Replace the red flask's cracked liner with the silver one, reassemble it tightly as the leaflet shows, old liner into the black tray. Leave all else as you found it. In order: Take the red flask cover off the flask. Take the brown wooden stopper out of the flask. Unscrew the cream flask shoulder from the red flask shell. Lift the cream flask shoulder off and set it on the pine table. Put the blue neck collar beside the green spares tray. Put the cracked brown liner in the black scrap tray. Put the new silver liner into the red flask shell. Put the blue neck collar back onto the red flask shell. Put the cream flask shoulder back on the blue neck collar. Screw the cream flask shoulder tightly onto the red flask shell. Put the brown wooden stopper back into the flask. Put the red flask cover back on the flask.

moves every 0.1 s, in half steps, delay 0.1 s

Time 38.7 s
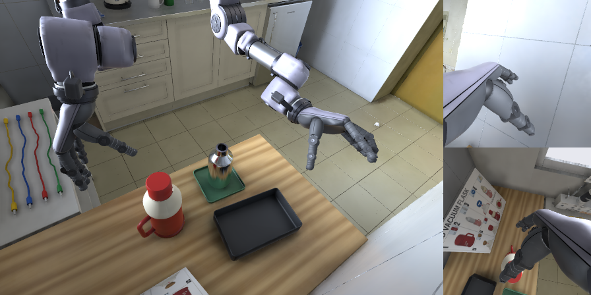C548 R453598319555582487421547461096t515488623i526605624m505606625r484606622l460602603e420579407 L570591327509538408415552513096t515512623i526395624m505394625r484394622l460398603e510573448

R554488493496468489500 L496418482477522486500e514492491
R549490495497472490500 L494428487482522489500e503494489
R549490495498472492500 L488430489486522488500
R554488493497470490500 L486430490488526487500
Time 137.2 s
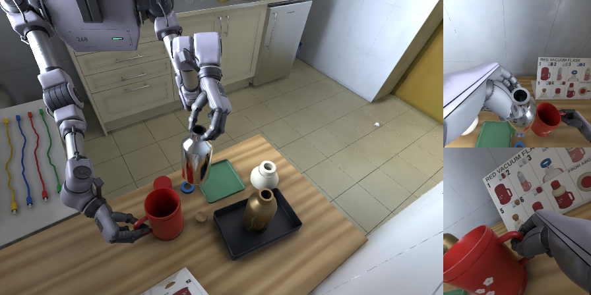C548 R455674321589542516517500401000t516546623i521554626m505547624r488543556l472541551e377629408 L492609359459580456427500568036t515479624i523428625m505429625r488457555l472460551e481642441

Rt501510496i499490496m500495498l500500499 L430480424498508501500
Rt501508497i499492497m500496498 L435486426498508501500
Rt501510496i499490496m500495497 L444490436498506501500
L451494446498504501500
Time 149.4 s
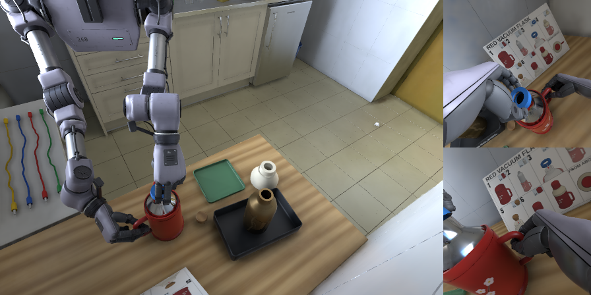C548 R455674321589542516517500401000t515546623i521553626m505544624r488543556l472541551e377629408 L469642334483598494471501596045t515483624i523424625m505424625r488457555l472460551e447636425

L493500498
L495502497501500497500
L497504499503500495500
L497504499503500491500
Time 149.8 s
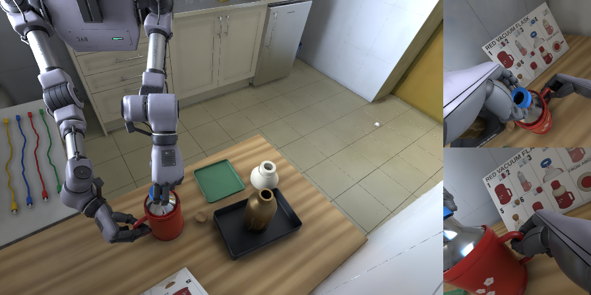C548 R455674321589542516517500401000t515546623i521553626m505544624r488543556l472541551e377629408 L468642334484599494471501596045t515483624i523424625m505424625r488457555l472460551e446636425

L496502499503500484500
L496502499505500482500
L497504499505500484500
L498502501505500488500
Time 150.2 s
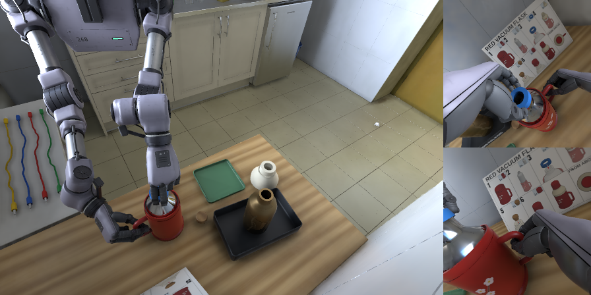C548 R455675321589542516517500401000t515546623i521553626m505544624r488543556l472541551e377629408 L468643334495600498471501596045t515483624i523424625m505424625r488457555l472460551e442635424

hold
L500502500
hold
hold
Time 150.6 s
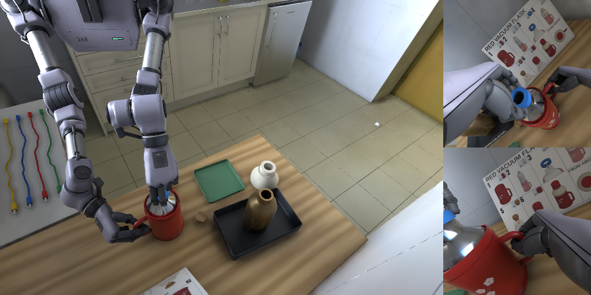C548 R455674321589542516517500401000t515546623i521553626m505544624r488543556l472541551e377629408 L468643334499600499471500596045t515483624i523424625m505424625r488457555l472460551e440634424

hold
L500506500
L500512500t502491499i500505500m500504499
L500510500t501497500i500502500m500502500
Lt500501500i500499500m500499500
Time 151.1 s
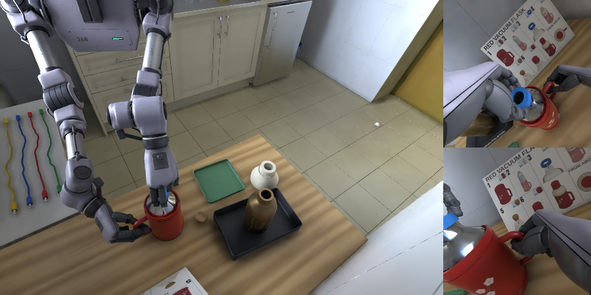C548 R455674321589542516517500401000t515546623i521553626m505544624r488543556l472541551e377629408 L468645334499600499471501596045t515484624i523423625m505424625r488457555l472460551e440635424

hold
Lt499500500i500499500m500499500
Lt500501500i500499500m500499500
Lt500503500i500497500m500497500
Lt500506500i501493500m500493500r500501503l500501502
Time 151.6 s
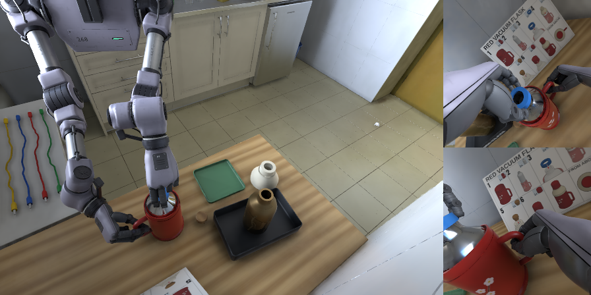C548 R455674321589542516517500401000t515546623i521553626m505544624r488543556l472541551e377629408 L468645334499600499471500596049t515486625i523422625m505422625r488457555l472460551e440635424

Lt500508500i501491500m500491500r500501505l500502505
Lr500501505l501502506
Li500497500r500501506l500501505
Lt500501500r500501505l500500504
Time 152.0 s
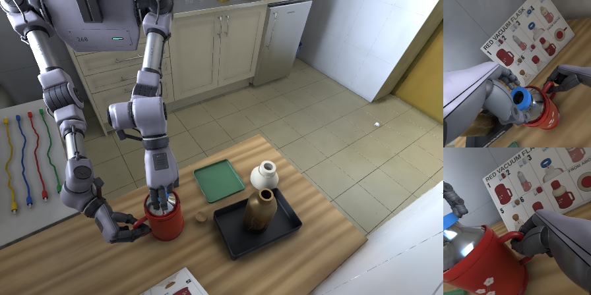C548 R455674321589542516517500401000t515546623i521553626m505544624r488543556l472541551e377629408 L468645334499600499471500596065t515493625i524413625m505414625r488459560l473462556e440635424

Lr500501505
hold
hold
L500472500
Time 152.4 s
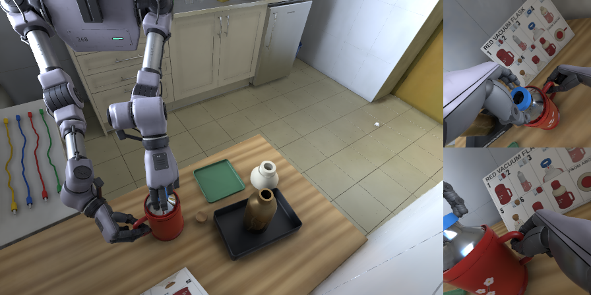C548 R455674321589542516517500401000t515546623i521553626m505544624r488543556l472541551e377629408 L468645334499600499471500596066t515494625i524413625m505413625r489460566l473462559e440635424

L506450505500498500500
L530460516499494498500
L556488531500488500500t500502500i500498500m500498500
L575514543500486500500t500503500i500496500m500496500
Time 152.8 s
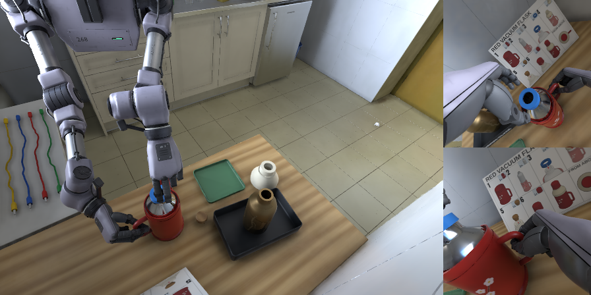C548 R455674321589542516517500401000t515546623i521553626m505544624r488543556l472541551e377629408 L472638336499600499468501595066t515494625i524413625m505413625r489460566l473462559e442633423

L587528550502484499500
L587534550502482499500i500498500
L589534549500482500500
L589534549500482500500
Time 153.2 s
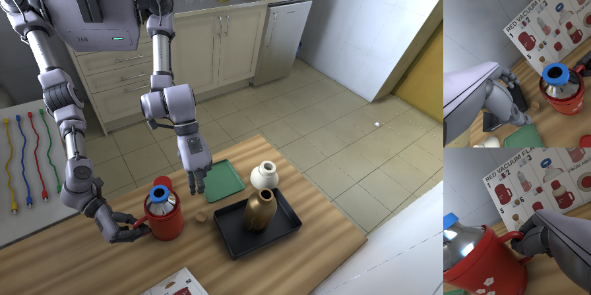C548 R455674321589542516517500401000t515546623i521553626m505544624r488543556l472541551e377629408 L491644347499600499456501590072t515497625i525409625m505409625r489460566l473462559e454640429

L589534549502482499500
L587534550502482499500
L587532550500482500500
L587532550499484498500
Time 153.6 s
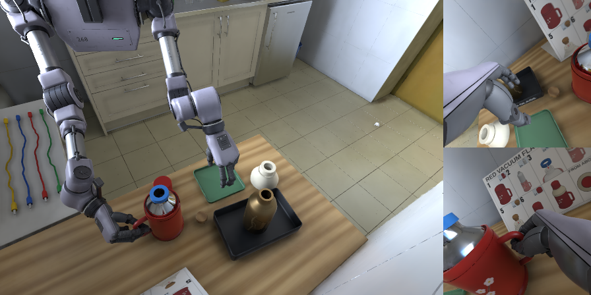C548 R455674321589542516517500401000t515546623i521553626m505544624r488543556l472541551e377629408 L510651358500600500444500583072t515497625i525409625m505409625r489460566l473462559e469646439

L590534551499482498500
Rm500491494 L589534549500482500500
L590534551500482500500
L590534551500482500500
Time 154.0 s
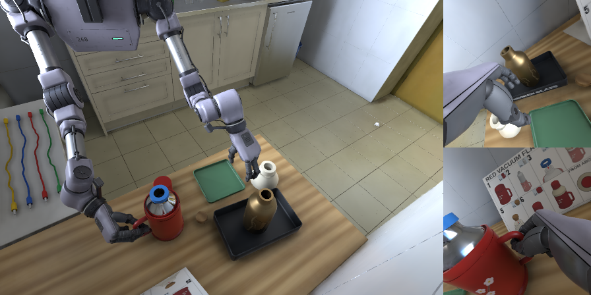C548 R455674321589542516517500401000t515546623i521553626m505544624r488543556l472541551e377629408 L530658369500600500434500575073t515497625i525409625m505409625r489460566l473462559e484649452

L587532550500482500500
L585532549501484497500
L577530545501484497500
L559522534500488500500
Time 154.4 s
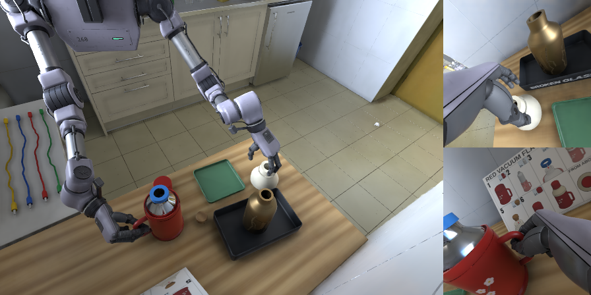C548 R455674321589542516517500401000t515546623i521553626m505544624r488543556l472541551e377629408 L550666381500600500424500565073t515497625i525409625m505409625r489460566l473462559e499645467

Ri498481492 L543516524500492500500
L523508512
L508504506499498498500
hold
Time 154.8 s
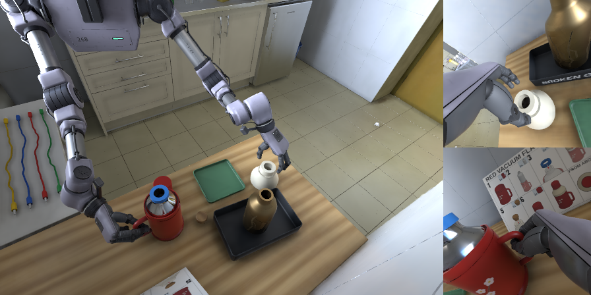C548 R455674321589542516517500401000t515546623i521553626m505544624r488543556l472541551e377629408 L556668385500600500421500562073t515497625i525409625m505409625r489460566l473462559e502644471

hold
hold
L499518498501500502500
L500534500t500499500i500502500m500502500
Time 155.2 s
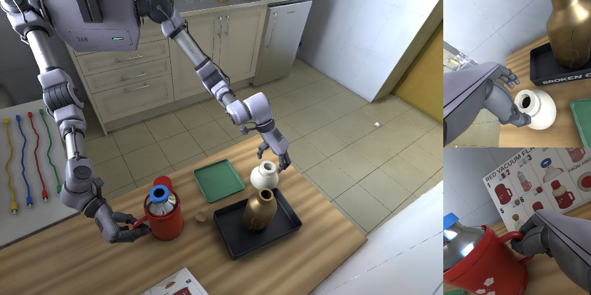C548 R455674321589542516517500401000t515546623i521553626m505544624r488543556l472541551e377629408 L556669385501600500421501562073t515497625i525409625m505409625r489460566l473462559e502644471

Rm500491495 L498534501t500496500i500505500m500505500
L498528501
L499516498t500496500i500505500m500505500
L499508498t500496500i500505500m500505500
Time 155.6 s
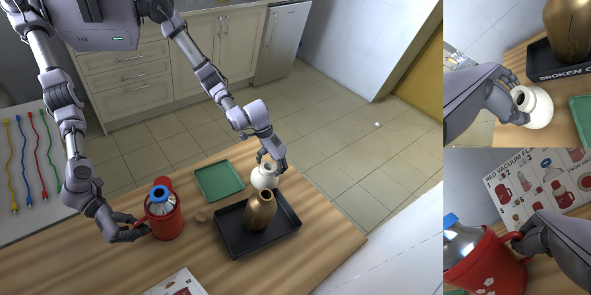C548 R455674321589542516517500401000t515546623i521553626m505544624r488543556l472541551e377629408 L556676385500600500421500562065t515493625i524414625m505414625r489460566l473462559e500646471

Rm500491494 Lt500496500i500505500
Lt500496500m500503500
Lt500496500i500503500m500503500
Lt500496500i500505500m500505500
Lt500496500m500505500
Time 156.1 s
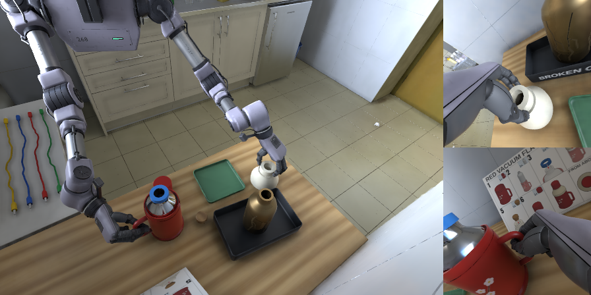C548 R455674321589542516517500401000t515546623i521553626m505544624r488543556l472541551e377629408 L556676385500600500421500562055t515489625i524419625m505419625r489460566l473462559e500646471

Lt500501500i500501500m500501500
Lt501489499i500504500m500504499r500500499l500500499
Lt502477497i499509499m500509498r500500497l500500497
L500496500t502469494i499513498m500513497
L500474500i499514498m500514496r500500497
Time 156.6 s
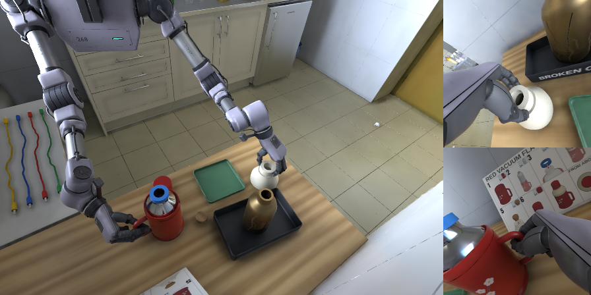C548 R455674321589542516517500401000t515546623i521553626m505544624r488543556l472541551e377629408 L556676385500600500421500562051t515487625i523421626m505421625r489460565l473462558e500646471

L495448497500498500500t502470493i499516497m500516496r500500497l500500498
Rm500491495 L474438485500494500500l500500498
L457442476500492500500i499516497r500500497l500500498
Rm500490493 L464462480501494502500r500499497l500499498
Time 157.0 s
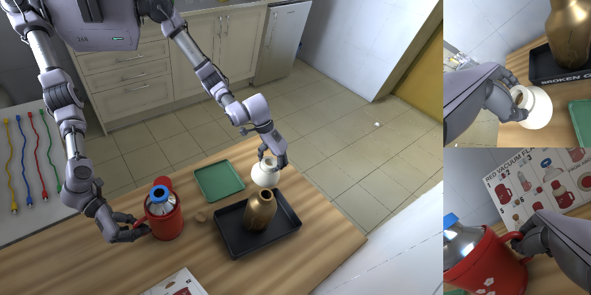C548 R456674321589542516517500401000t515546623i521553626m505544624r488543556l472541551e377629408 L554667384500600500420500560049t515486625i523422625m505421625r489460561l473462555e501645469

Rm500490493 L487486492
L499496498r500499497l500499498
Rm500491494
Rm500490494
